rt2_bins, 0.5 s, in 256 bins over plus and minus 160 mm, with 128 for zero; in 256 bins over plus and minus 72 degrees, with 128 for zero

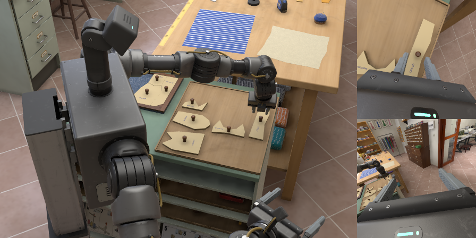R 424 -440 1247, 88 46 -14, 47 -88 1, 110. L 722 303 886, 20 37 -91, 89 -46 1, 42. Base. Camera -38 -1000 2087, 22 73 -65, 96 -30 0

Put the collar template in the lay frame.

0 128 128 128 128 128 128 0 129 123 117 127 130 132 157 128 128 128
